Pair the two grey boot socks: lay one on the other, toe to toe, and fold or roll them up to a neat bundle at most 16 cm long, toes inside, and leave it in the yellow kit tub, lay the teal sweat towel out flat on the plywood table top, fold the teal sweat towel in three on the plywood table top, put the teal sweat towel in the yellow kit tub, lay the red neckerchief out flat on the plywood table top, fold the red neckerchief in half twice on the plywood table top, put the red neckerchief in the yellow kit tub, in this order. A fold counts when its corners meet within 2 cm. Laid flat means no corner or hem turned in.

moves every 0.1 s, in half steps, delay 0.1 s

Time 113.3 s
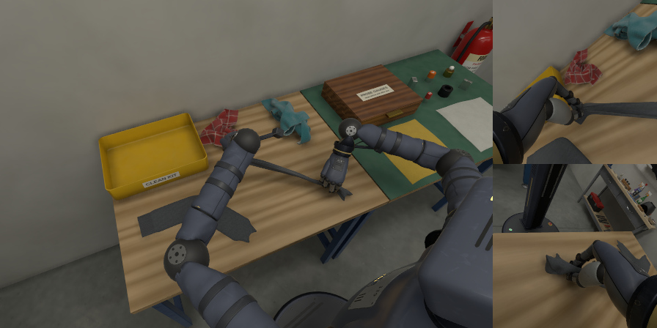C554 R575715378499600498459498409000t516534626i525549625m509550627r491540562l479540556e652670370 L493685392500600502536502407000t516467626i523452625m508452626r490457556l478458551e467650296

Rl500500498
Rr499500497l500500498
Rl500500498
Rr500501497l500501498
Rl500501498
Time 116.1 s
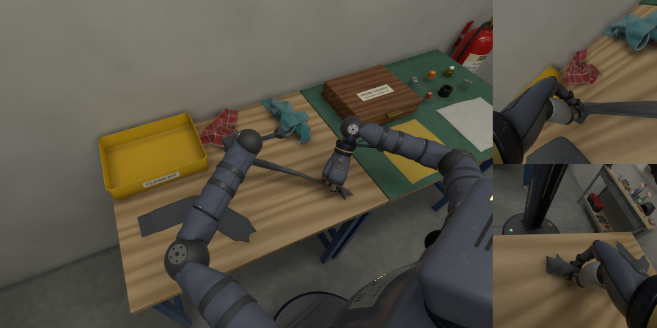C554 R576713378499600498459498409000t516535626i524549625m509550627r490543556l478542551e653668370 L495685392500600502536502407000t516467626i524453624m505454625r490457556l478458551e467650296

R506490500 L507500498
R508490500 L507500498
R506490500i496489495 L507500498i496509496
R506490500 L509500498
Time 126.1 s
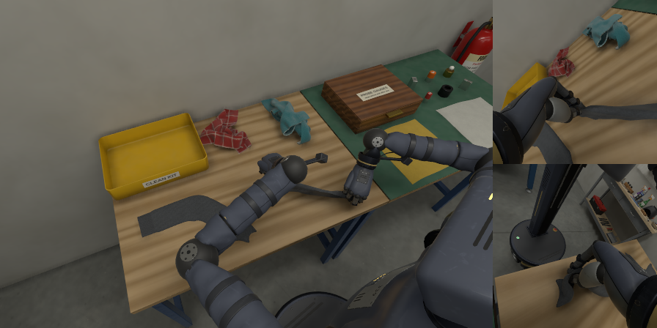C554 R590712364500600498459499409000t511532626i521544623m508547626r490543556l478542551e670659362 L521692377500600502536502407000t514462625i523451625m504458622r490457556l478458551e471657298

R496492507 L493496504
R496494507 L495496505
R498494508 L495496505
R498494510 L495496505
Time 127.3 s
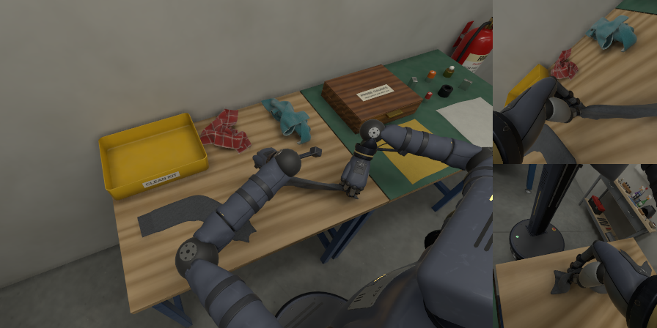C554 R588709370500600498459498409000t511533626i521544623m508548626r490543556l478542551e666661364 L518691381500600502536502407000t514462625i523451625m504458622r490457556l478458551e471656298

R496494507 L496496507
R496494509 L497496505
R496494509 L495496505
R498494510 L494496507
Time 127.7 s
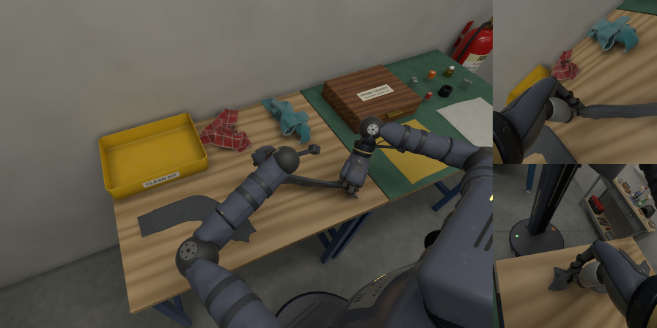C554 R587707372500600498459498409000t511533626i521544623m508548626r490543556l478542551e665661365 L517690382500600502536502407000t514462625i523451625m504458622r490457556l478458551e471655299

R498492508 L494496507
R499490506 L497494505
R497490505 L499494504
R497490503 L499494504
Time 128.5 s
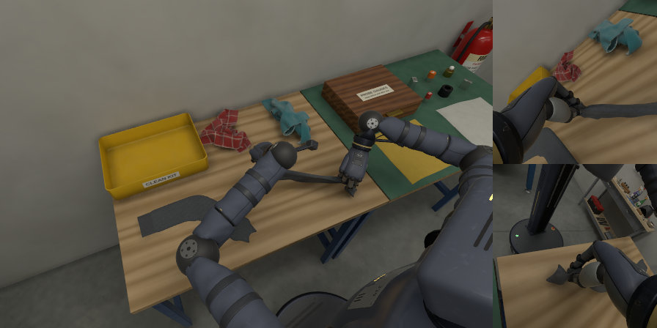C554 R587704375500600498459498409000t511533626i521544623m508548626r490543556l478542551e663661366 L515688384500600502536502407000t514462625i523451625m504458622r490457556l478458551e472654300

R500484500 L498494500
R500484498 L499494498
R499482498 L500494498
R499480498 L499494498
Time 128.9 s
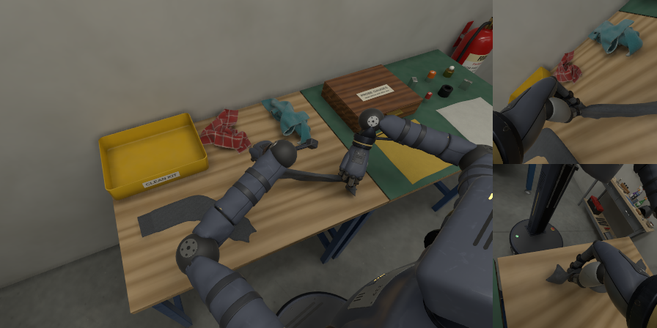C554 R587702375500600498459498409000t511533626i521544623m508548626r490543556l478542551e663661366 L515687384500600502536502407000t514462625i523451625m504458622r490457556l478458551e472653300

R499478498 L499494498
R499478498i499493497 L499494496
R499476498 L501492496
R499474496 L501492496
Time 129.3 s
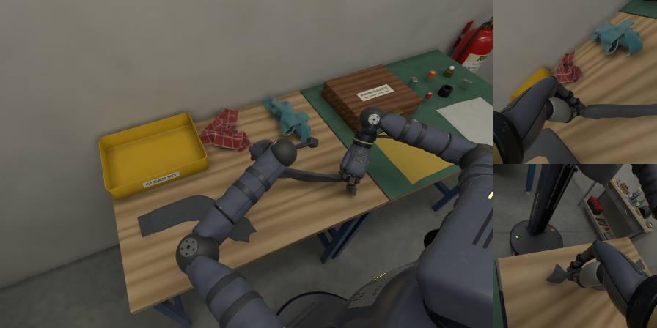C554 R587700375500600498459498409000t513536626i524546624m509551628r490543556l478542551e663661367 L515686385500600502536502407000t514462625i523451625m504458622r490457556l478458551e472653300

R497474495 L499494496
R497472495 L497494495
R497470495 L497492495
R499470496 L500492494
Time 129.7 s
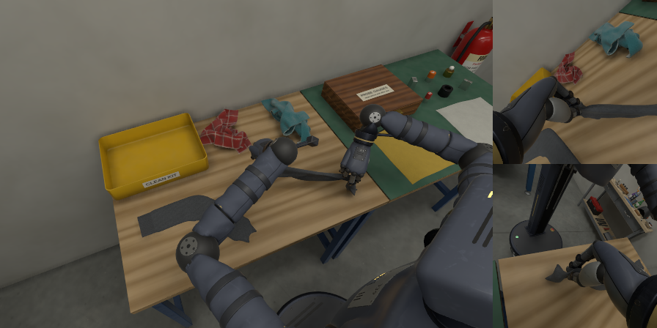C554 R587698376500600498459498409000t513536626i524546624m509552629r490543556l478542551e663660367 L515685385500600502536502407000t514462625i523451625m504458622r490457556l478458551e472652300

R500472494 L500494494
R499474496 L499494496
R499476498 L499492498
R499476496
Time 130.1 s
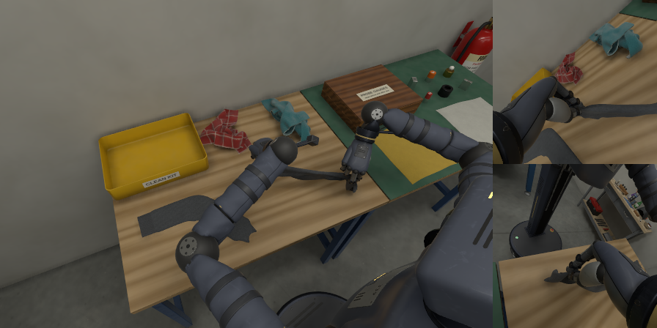C554 R587695375500600498459498409000t512537625i524546624m509552628r490543556l478542551e662659367 L515684385500600502536502407000t514462625i523451625m504458622r490457556l478458551e472652300

R499476496 L501494496
R499476496 L499492496
R499478496 L499492496
R499478496 L499494498
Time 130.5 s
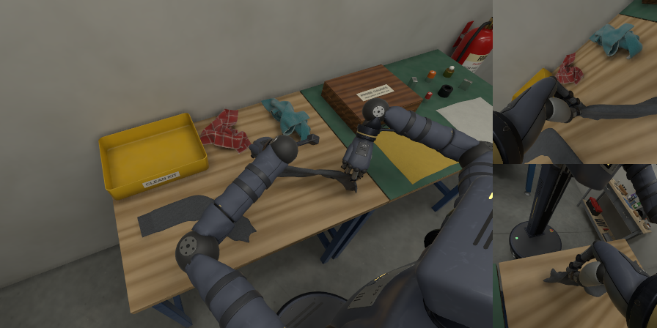C554 R587692375500600498459498409000t512538625i524545624m509551628r490543556l478542551e662659368 L515683384500600502536502407000t514462625i523451625m504458622r490457556l478458551e472651300

R499476498 L499492498
R499474496 L499492496
hold
hold
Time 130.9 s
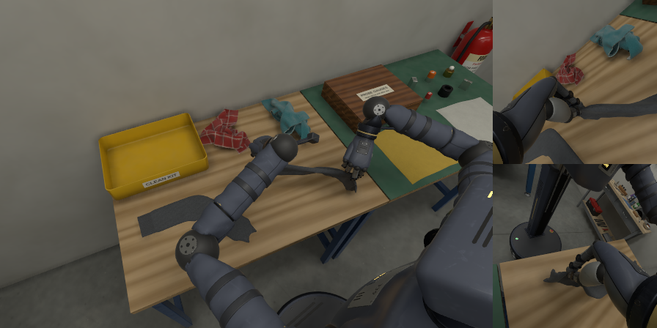C554 R587691375500600498459498409000t513540625i523544623m510553630r490543556l478542551e662658368 L515682385500600502536502407000t514462625i523451625m504458622r490457556l478458551e472651300

hold
R499486498
hold
hold
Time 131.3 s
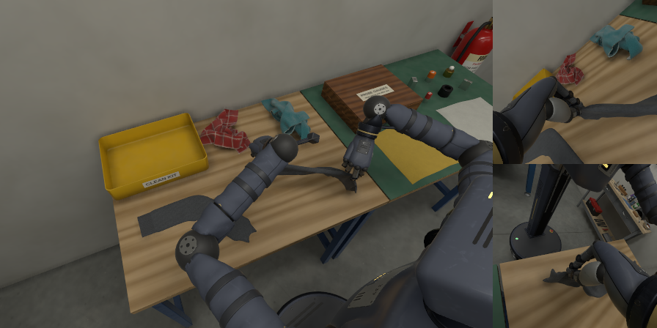C554 R587690376500600498459498409000t513540625i523544623m510553630r490543556l478542551e662658368 L515682385500600502536502407000t514462625i523451625m504458622r490457556l478458551e472651300

L500496494
L498494491
hold
hold
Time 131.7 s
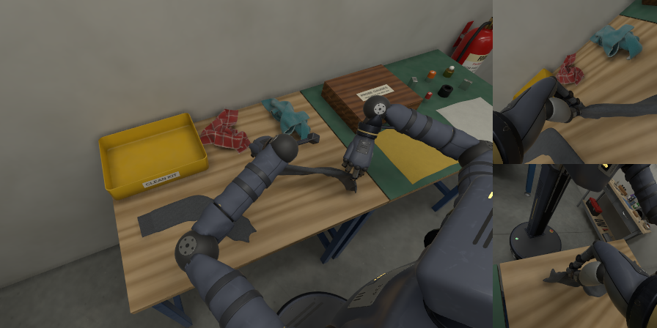C554 R587690376500600498459498409000t513540625i523544623m510553630r490543556l478542551e662658368 L515681384500600502536502407000t514462625i523451625m504458622r490457556l478458551e471651300

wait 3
L499498496
hold
Rt504524490i497494497m495482489
R499482496t505530486i496491496m495479487
R499480496t506531485i496490495m495479486
R499476496
R499476496m497478486
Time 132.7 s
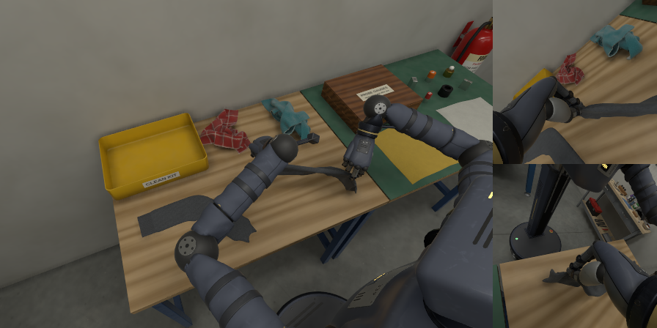C554 R587690375500600498459498409000t513542624i522544624m507554630r490543556l478542551e662658368 L515681384500600502536502407000t514462625i523451625m504458622r490457556l478458551e471651300

R499474496
R499476496
R499474496
R497472495
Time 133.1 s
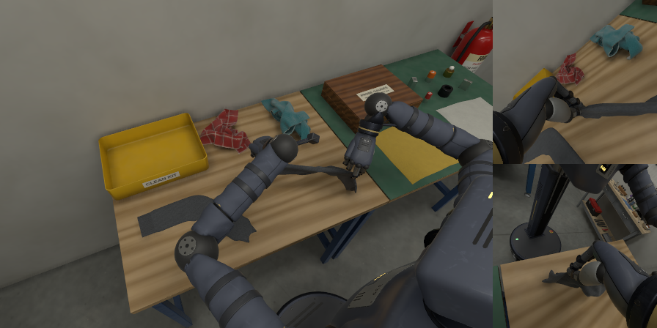C554 R587687376500600498459498409000t513542624i522544624m508554630r490543556l478542551e662658369 L515681384500600502536502407000t514462625i523451625m504458622r490457556l478458551e471651300

R497472495
R498470493
R500472494
R500488498
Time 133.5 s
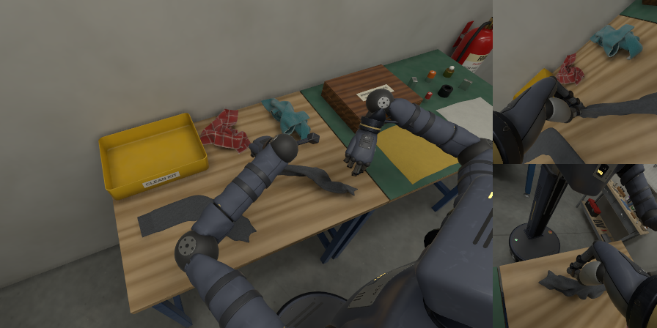C554 R586682375500600498459498409000t512546623i522544624m507551628r490543556l478542551e661657369 L515681384500600502536502407000t514462625i523451625m504458622r490457556l478458551e471651300

R501494502
R501494502
R500490500t503498501i501505501m499498496r500498504l501498503
R500488498r500498506l501498505
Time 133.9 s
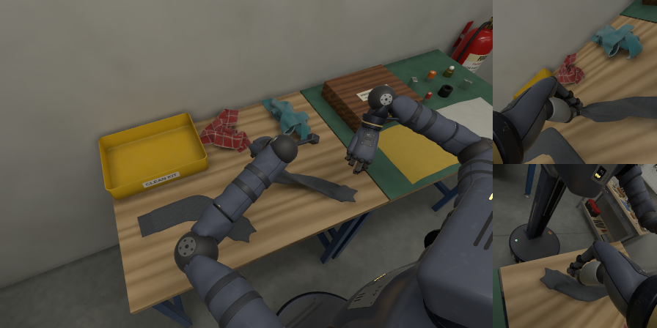C554 R587681375500600498459498409000t512546623i522545624m507551628r490543556l478542551e660656370 L515681384500600502536502407000t514462625i523451625m504458622r490457556l478458551e471651300

R500488498t503503499i500502500m499495495r500498506l501498505
R500490500t505515494i499494498m498489494r500501498l500501499
R500490500t504509496i499496499m499492496r500500497l500501498
R500492500t503500500i500501500m499496498r500500497
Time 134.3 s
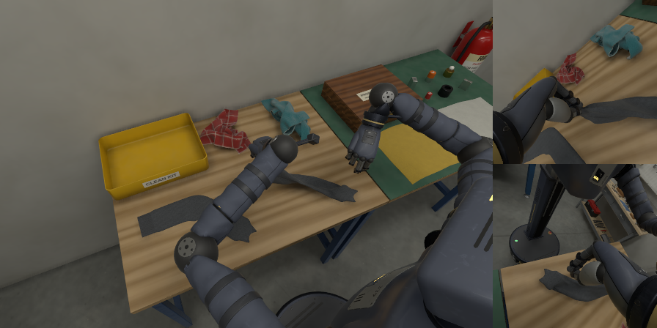C554 R587678375500600498459498409000t513547623i524548625m506553627r490542559l478541554e660656370 L515681384500600502536502407000t514462625i523451625m504458622r490457556l478458551e471651300

Rt503499500i500501500m500496498r499501498l500501498
Rr500501500l500500499
Rr500500501l501499501
Rl501500501
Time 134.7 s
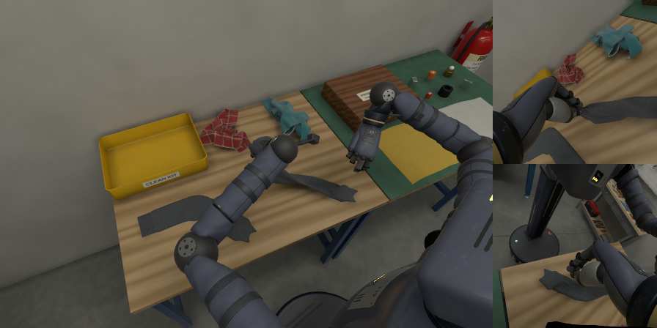C554 R587678375500600498459498409000t513545623i524549625m506553627r490542558l478541553e660656370 L515681384500600502536502407000t514461625i523451625m504458622r490457556l478458551e471651300

R496502501t503496501i501505502m500501500r500500502l500500502 L498500501
R489502501500498500500t502479503i503520504m500513501r500500503l500499503 L491500502
R480506505t502469502i502534502m500531500r500500504l500499503 L484500504
R471510509500496500500t501466500i500532499m500532499r500500504l500500503 L475502508e493492496
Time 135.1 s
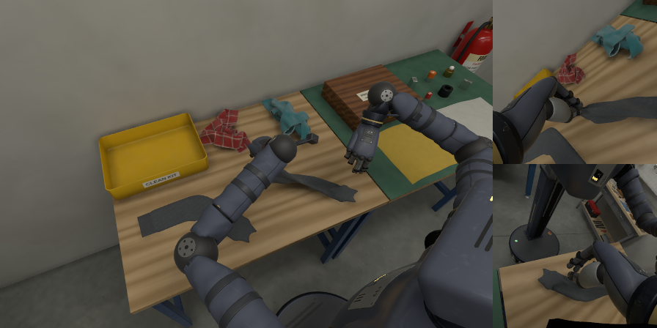C554 R584678376500600498460498408026t515526625i526568628m506568628r490542562l478540556e657657371 L513681384500600502536502407000t514461625i523451625m504458622r490457556l478458551e471651300

R462514511t500477498r500500502l500500503 L470504511
R460514512502496500500t500488499i498510498m500509499r500500502l500500502 L468504512
R460514512502496500500i499504499m500503499e463504517 L468502512
R460516512500496500500t500499500i499501499r500499501l501499501e467494516 L468502511
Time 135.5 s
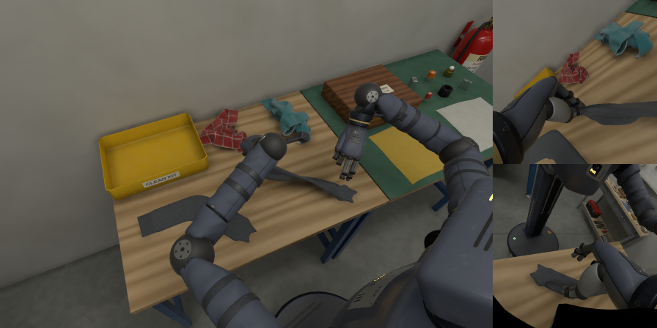C554 R576681378500600498463498407070t515504624i524589626m506589626r490542565l478540559e649660375 L507682387500600502536502407000t514461625i523451625m504458622r490457556l478458551e469650298

R462520511500496502500r500499501e470498513 L470502511
R465526508e475506508 L471504509
R469532507 L471506509
R474534506 L471506509
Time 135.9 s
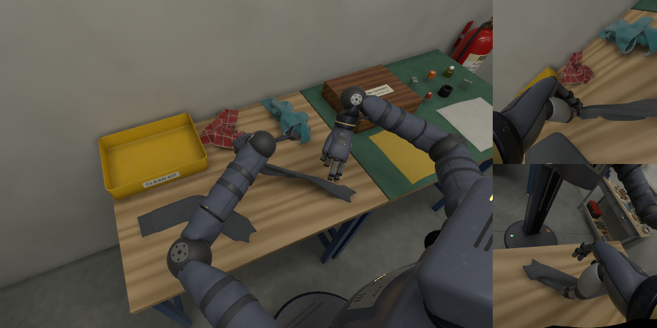C554 R569687380499600498464498407070t515504624i524589625m506589625r490541565l479539559e643661377 L501683389500600502536502407000t514461625i523451625m504458622r490457556l478458551e468650297

R474534504 L473504508
R474534504 L476504506
R479528503 L480504505
R487520501 L483502504
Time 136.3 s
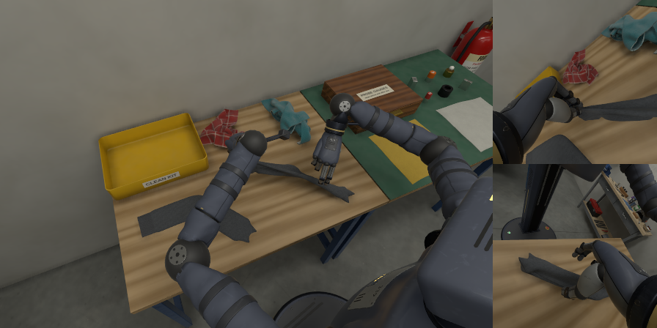C554 R564694381499600498464498407070t515504624i524589625m506589625r490541566l479539559e639664377 L496684390500600502536502407000t514461625i523451625m504458622r490457556l478458551e467651296

R492510500 L489500503
hold
hold
hold
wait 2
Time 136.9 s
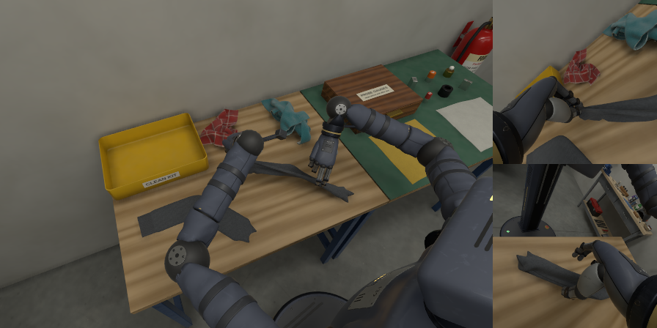C554 R563695381499600498464498407070t515504624i524589625m506589625r490541566l479539559e638665377 L495685391500600502536502407000t514461625i523451625m504458622r490457556l478458551e467651296

hold
R500500500
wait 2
R500506500
R500516500
R500528500
R500536500
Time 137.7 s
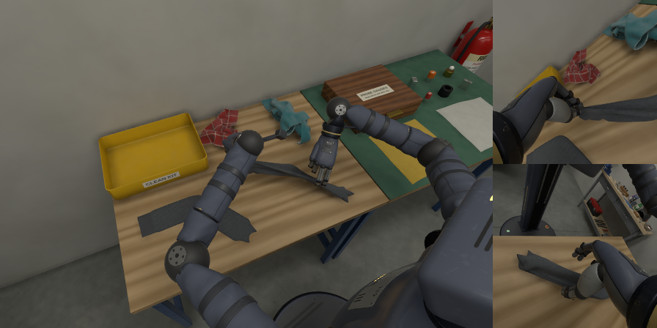C554 R563698381499600498464498407070t515504624i524589625m506589625r490541566l479539559e638666377 L495685391500600502536502407000t514461625i523451625m504458622r490457556l478458551e467651296

R500540500
R500540500
R500540500
R500538502
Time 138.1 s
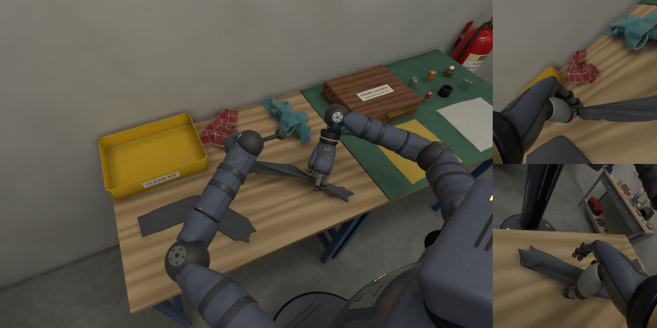C554 R563706381499600498464498407070t515504624i524589625m506589625r490541566l479539559e639669375 L495685391500600502536502407000t514461625i523451625m504458622r490457556l478458551e467651296

R500530500
R498520500
R498510500
hold
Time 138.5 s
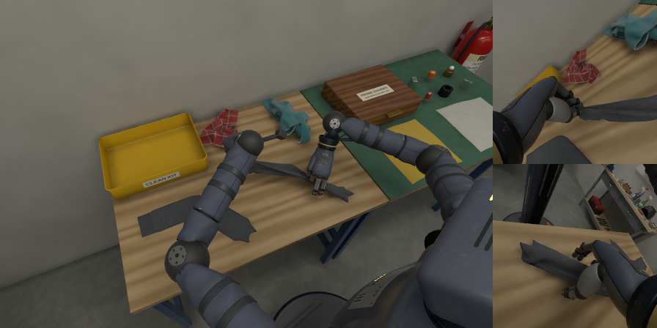C554 R563712382499600498464498407070t515504624i524589625m506589625r490541566l479539559e638671374 L495685391500600502536502407000t514461625i523451625m504458622r490457556l478458551e467651296

hold
Rt500506500i500494500m500495500
hold
Rt500506500i500494500m500495500
Rt499505500i500495500m500495500
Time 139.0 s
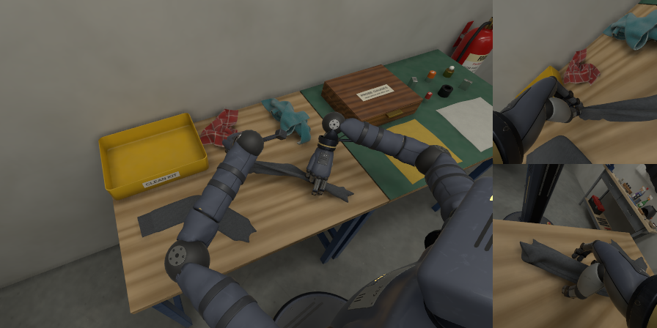C554 R563712382499600498464498407060t516509624i524584625m506585625r490541566l479539559e638671374 L495685391500600502536502407000t514461625i523451625m504458622r490457556l478458551e467651296

Rt499505500i500495500m500495500
Rt500504500i500495500m500495500
Rt500504500i500495500m500495500
Rt500504500i500495500m500495500
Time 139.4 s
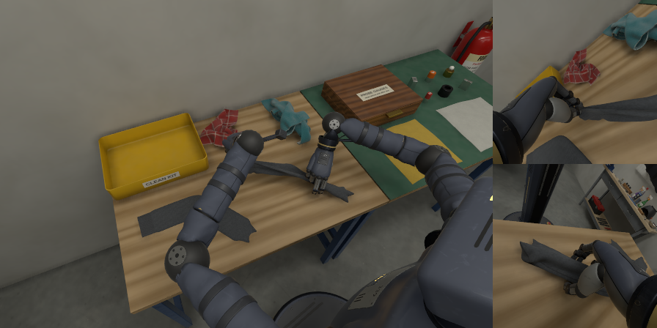C554 R563712382499600498464498407049t515514624i524578625m506579625r490541566l479539559e638671374 L495685391500600502536502407000t514461625i523451625m504458622r490457556l478458551e467651296

Rt500504500i500495500m500495500
Rt500504500i500495500m500495500
Rt500504500i500496500m500495500
Rt500504500i500496500m501495500
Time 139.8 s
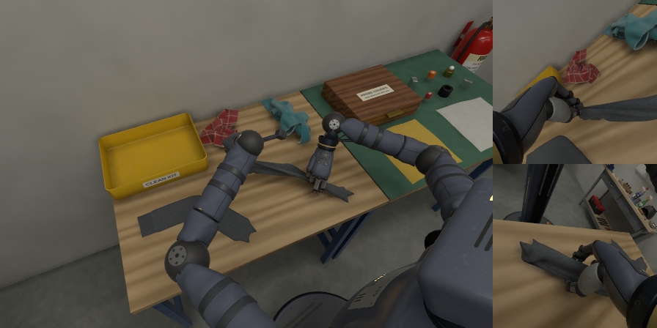C554 R563712382499600498464498407038t515519624i524571625m506573625r490541566l479539559e638671374 L495685391500600502536502407000t514461625i523451625m504458622r490457556l478458551e467651296

Rt500504500i500496500m501495500
Rt500504500i500496500m500495500
Rt500504500i500496500m500494500
Rt500504500i500496500m500494500
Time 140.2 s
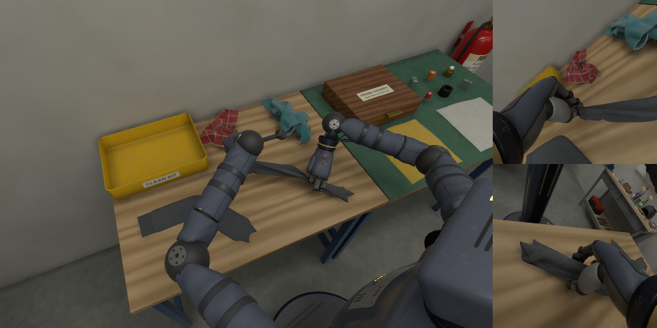C554 R563712382499600498464498407027t515524624i524566625m506566626r490541566l479539559e638671374 L495685391500600502536502407000t514461625i523451625m504458622r490457556l478458551e467651296

Rt500504500i500495500m500494500
Rt500504500i500495500m500494500
Rt500504500i500495500m500494500
Rt500504500i500495500m500494500
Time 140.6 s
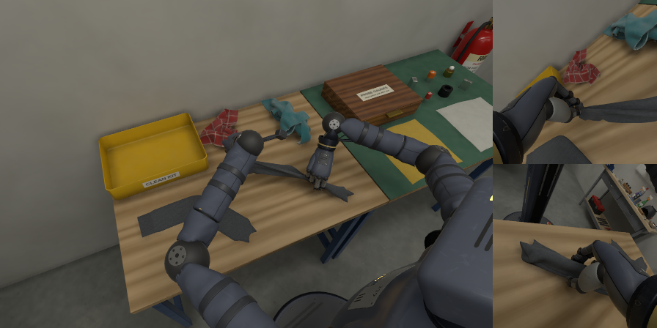C554 R563712382499600498464498407016t515528624i524560625m506558626r490541566l479539559e638671374 L495685391500600502536502407000t514461625i523451625m504458622r490457556l478458551e467651296

Rt500505500i500495500m500494500
Rt500505500i500495500m500494500
Rt500505500i500495500m500494499
Rt500505500i500494500m500495499
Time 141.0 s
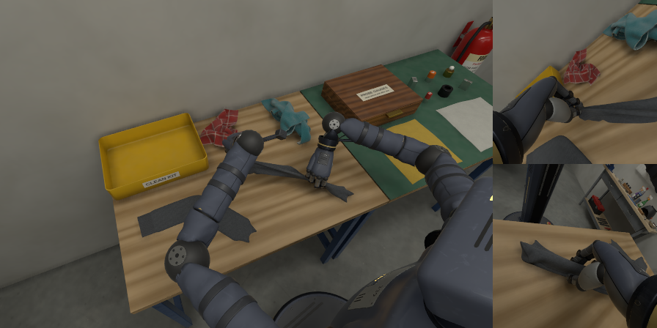C554 R563712382499600498464498407004t515534624i524555626m507551626r490541566l479539559e638671374 L495685391500600502536502407000t514461625i523451625m504458622r490457556l478458551e467651296

Rt500505500i499494500
Rt500506500i499494499
Rt500508499
Rt500505499i499499500
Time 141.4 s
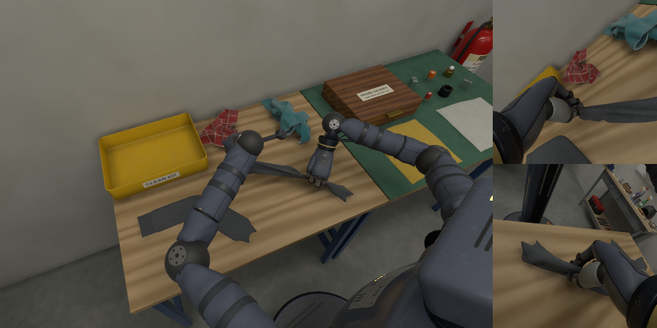C554 R563712382499600498464498407000t515536626i524550626m507550626r490541566l479539559e638671374 L495685391500600502536502407000t514461625i523451625m504458622r490457556l478458551e467651296

Rt500513496i498495498m499493497r500500499l500500499
Rt501519493i498492497m498490495r500500497l500500497
Rt502522492i497490496m498488494
Rr500500497l501500497
Rr500500497
